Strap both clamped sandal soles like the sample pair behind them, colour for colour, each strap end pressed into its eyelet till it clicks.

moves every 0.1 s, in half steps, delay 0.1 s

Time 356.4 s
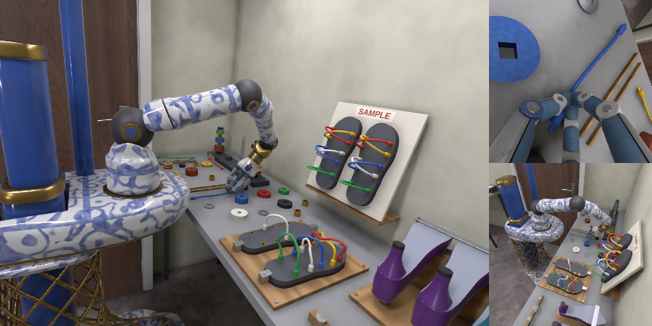C517 R493612506444579475428469563000t500494648i503503647m494505648e500515461

Rt500488499i512507500m490505499
Rt500488500m489506500
R500500500t500493501m493504501
Rt500499501i503502501m498501501
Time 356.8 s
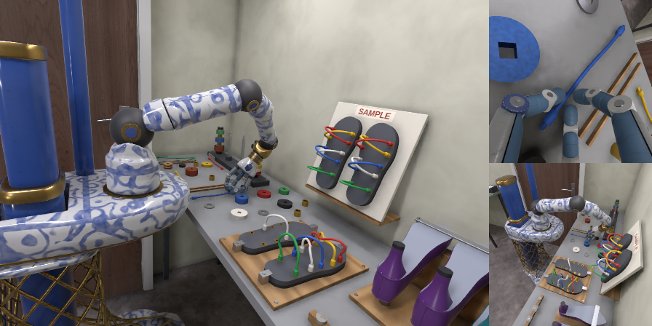C517 R493611506444579475428469563017t500482646i513507646m486508646e500515461

Rt500500501
R500500500
R500494500
R500474500
R496450498
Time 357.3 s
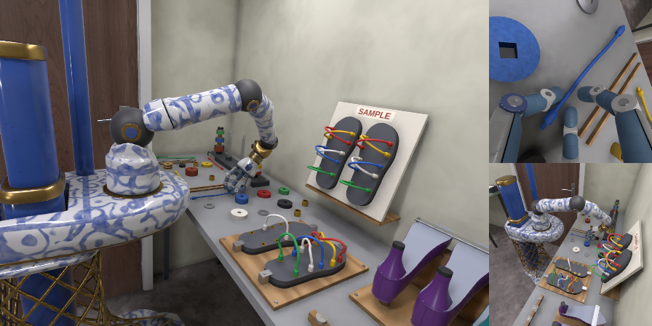C517 R493611506444579475428469563021t500481647i516509647m484509647e500515461

R477442485496500508500
R456448469491502518500
R438466455491502523500
R426484447491502523500
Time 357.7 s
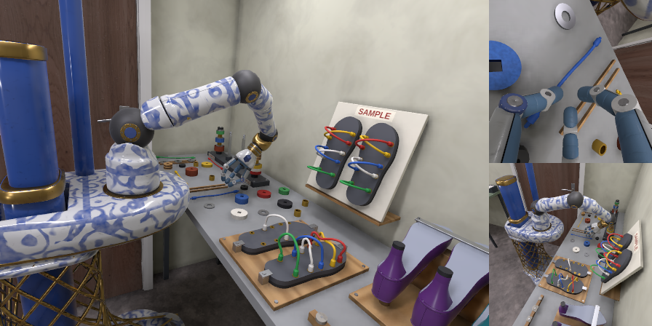C517 R489601503440575473430467564021t500481647i516509647m484509647e499508458

R426500447492502519500
R432510452493502516500
R448520465495502512500
R465528477496502508500
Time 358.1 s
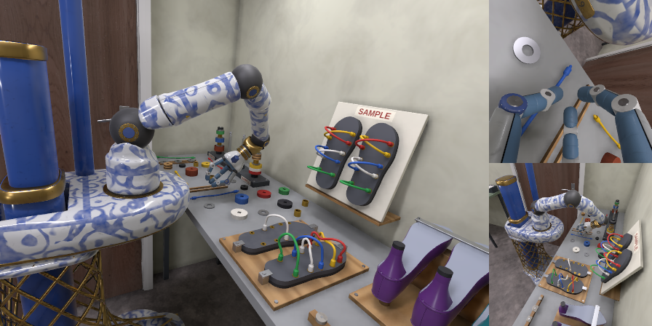C517 R473599492430565471436462567021t500481647i516509647m484509647e499505452

R483524488
R495510494498500501500
hold
R500500500
